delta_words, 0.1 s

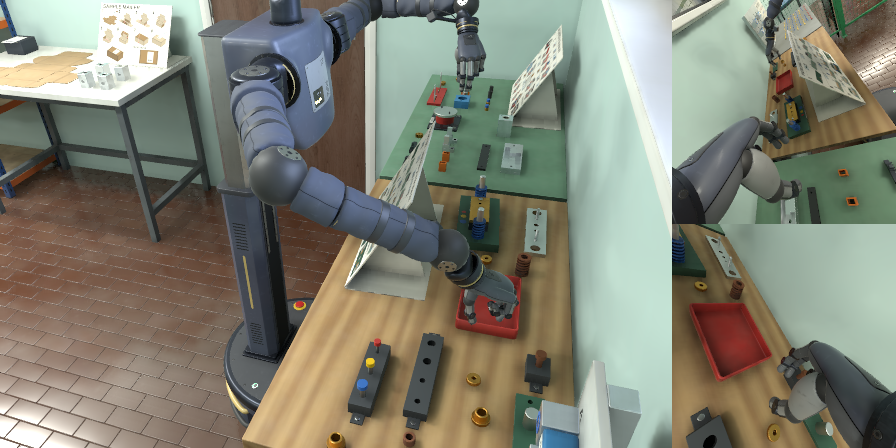R 265 763 785, 0 100 1, 97 0 25, 38, tips 15 20 124, 24 73 126, 7 74 126, -10 40 66, -21 39 60. L 350 579 1564, 0 100 0, -1 0 100, 57, tips 15 -11 124, 24 -82 125, 6 -83 126, -10 -40 66, -21 -40 59. Base. Camera 1672, -2 56 83, 100 4 0

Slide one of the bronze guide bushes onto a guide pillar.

R left 5 down 2 near 27 cw 9 close 1t500500500m500500500r500501499l500500500 L right 0 close 1t500500500i500500500m500500500r500500500l500500500 B500500500
